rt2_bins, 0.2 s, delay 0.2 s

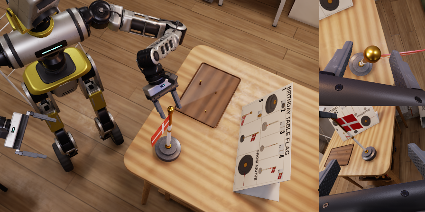R 400 -146 408, 52 75 -40, 70 -65 -30, 110. L 499 265 367, 64 5 -77, 10 -100 1, 60. Camera 982 -79 1434, -42 26 -87, 51 86 1

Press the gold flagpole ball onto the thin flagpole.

0 128 128 128 128 128 128 0 113 128 150 128 128 128 23
